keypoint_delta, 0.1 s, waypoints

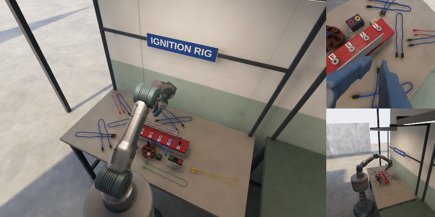R -48 993 929, -42 91 -4, -12 -1 99, 23. Base. Camera 1179, 1 71 70, 100 -2 0

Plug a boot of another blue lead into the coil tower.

R526523538472489514471481513
